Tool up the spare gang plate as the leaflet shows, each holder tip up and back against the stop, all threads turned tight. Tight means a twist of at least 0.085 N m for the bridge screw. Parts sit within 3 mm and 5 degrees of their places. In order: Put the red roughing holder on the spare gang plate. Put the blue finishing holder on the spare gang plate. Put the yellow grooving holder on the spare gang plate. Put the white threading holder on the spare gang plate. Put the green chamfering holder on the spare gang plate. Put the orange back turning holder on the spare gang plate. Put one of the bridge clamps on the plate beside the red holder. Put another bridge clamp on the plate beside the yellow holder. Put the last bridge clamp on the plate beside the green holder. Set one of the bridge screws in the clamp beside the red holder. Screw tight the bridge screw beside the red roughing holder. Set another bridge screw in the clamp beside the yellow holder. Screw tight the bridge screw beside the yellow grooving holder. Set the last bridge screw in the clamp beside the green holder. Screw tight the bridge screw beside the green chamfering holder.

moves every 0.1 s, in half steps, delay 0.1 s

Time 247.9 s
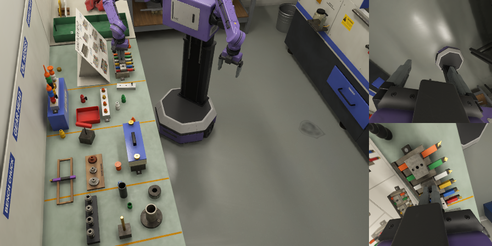C550 R426823642500600500598500482009e404760723 L579781573500600500415500553094e555692645

R500500500500662500500
R500498500500662500500e501486497
R500498500500662500500
R500498500500662500500
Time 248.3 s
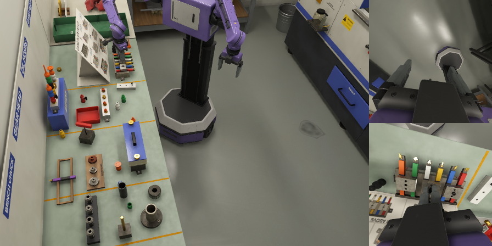C550 R426823642500600500548500412009e404758723 L579781572500600500415500553094e555692645

R500500500500662500500e501482497
R500500500503662501500
R500498500502662499500e501484495
R500498500502662499500
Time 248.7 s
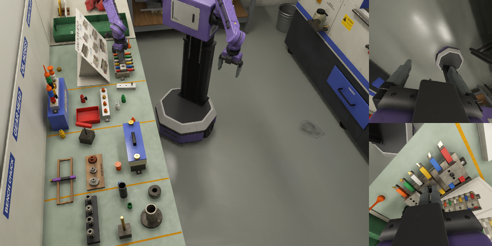C550 R426823642500600500462500407009e404755723 L579781573500600500415500553094e555692645

R500498500500664500500e502480499
R500498500501664502500
R500498500501664502500e501482495
R500498500500662500500
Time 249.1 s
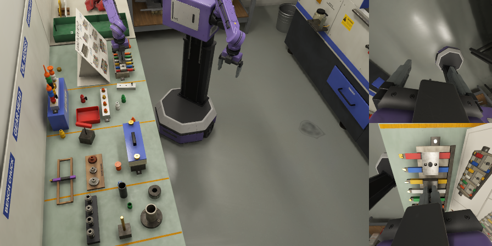C550 R426823642500600500404500471009e404752722 L579781572500600500415500553094e555692646

R500498500500662500500
R500498500500662500500e502482496
R500498500500662500500
R500498500500662500500
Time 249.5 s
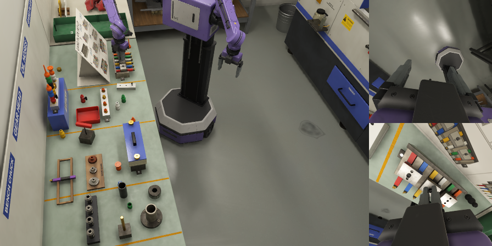C550 R426823642500600500417500556009e404748721 L579781572500600500415500553094e555691645

R500498500500662500500e505478493
R500498500500662500500
R500498500500664500500
R500498500500656500500e507474491
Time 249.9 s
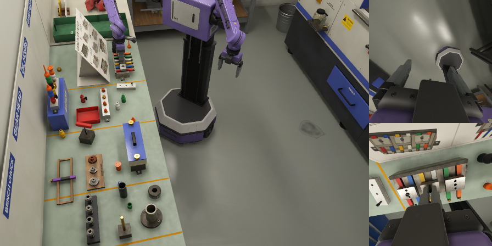C550 R426823642500600500492500600009e405745721 L579781573500600500415500553094e555691645

R500498500500614500500
hold
R500498500500526500500
hold
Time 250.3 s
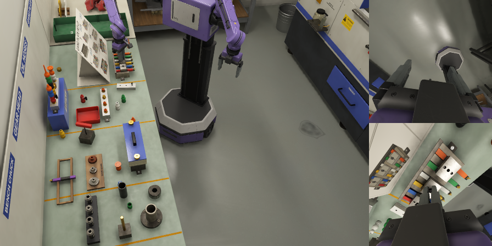C550 R426823642500600500549500587009e406741720 L579781572500600500415500553094e555691645

hold
hold
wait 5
R500496500500450500515
R500494500500400500500e497518502
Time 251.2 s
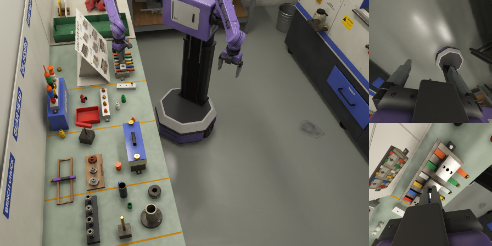C550 R426823642500600500551500586009e406741720 L579781572500600500415500553094e555691645

R500492500500360500500
R500494500500344500500e494530506
R500498500500340500500
R500500500500338500500
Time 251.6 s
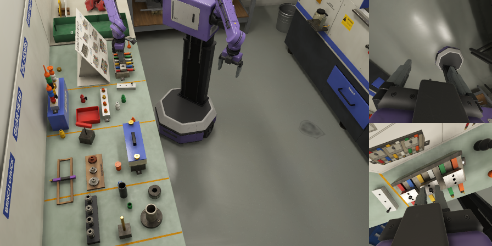C550 R426822642500600500491500600024e405744721 L579781572500600500415500553094e555691645

R500500500500336500500e496526505
R500500500500336500500
R500500500500336500500
R500498500500336500500e497526502
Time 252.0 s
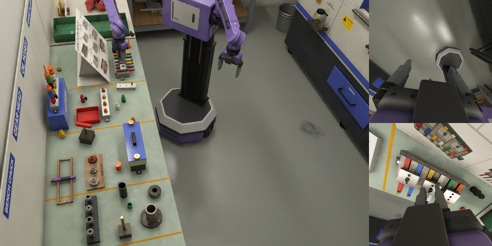C550 R426822642500600500417500556024e405748721 L579781572500600500415500553094e555692645

R500500500500336500500
R500500500500336500500
R500500500500338500500e498524504
R500500500500338500500
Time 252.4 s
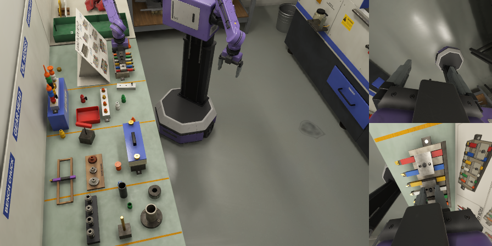C550 R426822642500600500405500469024e404751722 L579781572500600500415500553094e555691645

R500500500499338498500
R500500500499336498500e499520503
R500500500499336498500
R500500500500336500500
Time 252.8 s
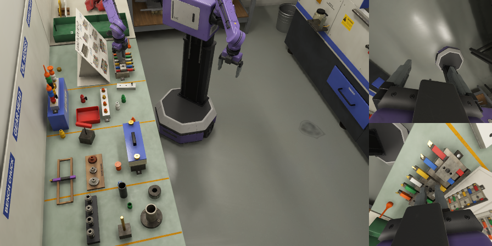C550 R426822642501600500464500407024e404754722 L579781573500600500415500553094e555691645

R500498500498336501500e498520504
R500500500498336501500
R500500500500336500500
R500500500500336500500e501520502
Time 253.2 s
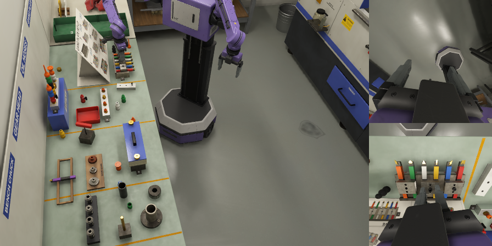C550 R426822642500600500551500414024e404758723 L579781572500600500415500553094e555692645

R500502500500336500500
R500504500499336498500
R500504500499338498500e500520504
R500504500499346498500
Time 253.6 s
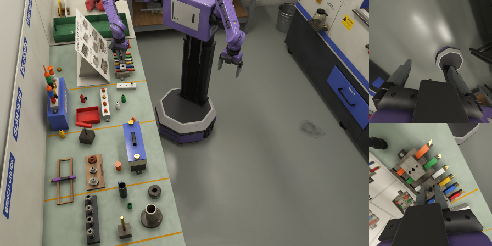C550 R426822642500600500599500486024e404760723 L579781572500600500415500553094e555692645

R501502502500386500500
R500500500500434500500
hold
R500500500
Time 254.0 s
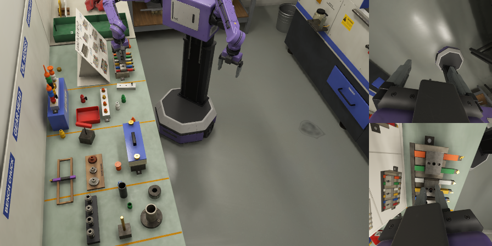C550 R426823642500600500585500552024e404762723 L579781572500600500415500553094e555692646

hold
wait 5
R500502500
hold
hold
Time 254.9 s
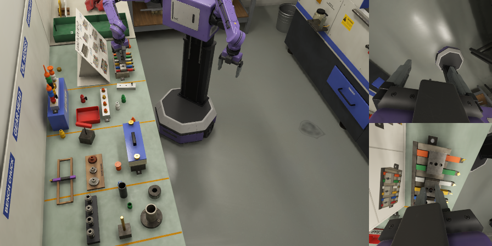C550 R426823642500600500583500555024e404763723 L579781572500600500415500553094e555692646

hold
hold
R501498502500550500476e500498500
R501498502500600500500
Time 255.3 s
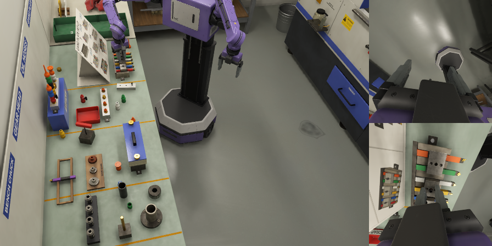C550 R426823642500600500584500555024e404763723 L579781572500600500415500553094e555692646

R500500500500640500500e500490500
R500500500500656500500
R500500500501660502500
R500500500501662502500e499482498
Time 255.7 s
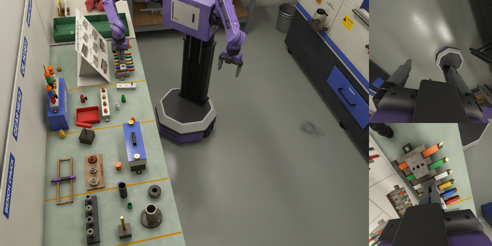C550 R426823642501600500599499485008e404761723 L579781573500600500415500553094e555692645

R500500500501664502500
R500500500500664500500e499486498
R500500500500664500500
R500500500500664500500e501484497
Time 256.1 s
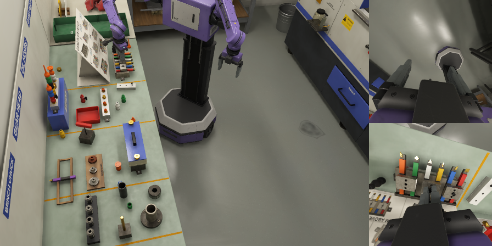C550 R426823642500600500551500414008e404758723 L579781573500600500415500553094e555692645

R500500500500664500500
R500500500500664500500e501486497
R500500500500664500500
R500500500500664500500
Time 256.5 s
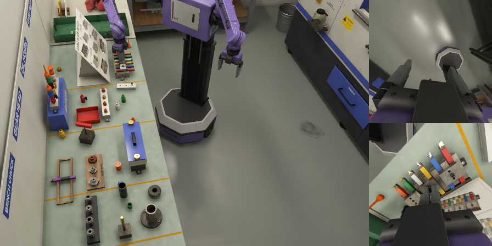C550 R426823642500600500464500407008e404755723 L579781572500600500415500553094e555692645

R500500500500664500500e501482497
R500500500502662499500
R500500500502662499500e501486495
R500500500500664500500
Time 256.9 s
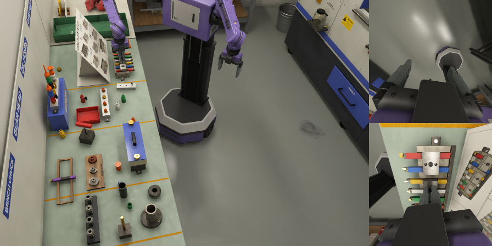C550 R426823643500600500405500470008e404752722 L579781573500600500415500553094e555691645

R500500500500664500500
R500500500500664500500e504476495
R500500500500664500500
R499500498500664500500e504478495
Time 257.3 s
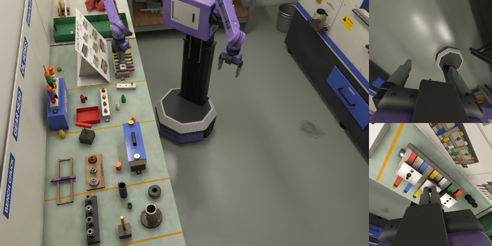C550 R426823643500600500417500556008e404749721 L579781573500600500415500553094e555691645

R499500498500664500500e503482494
R500500500500664500500
R500500500500664500500
R500500500500654500500e506474494
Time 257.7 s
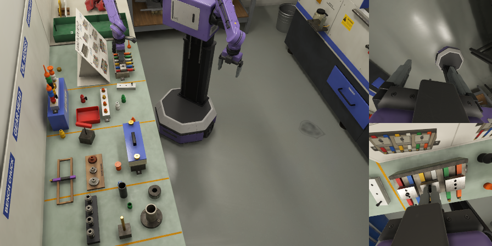C550 R426823642500600500492500600008e405745721 L579781573500600500415500553094e555691645

R500500500500614500500
hold
hold
hold
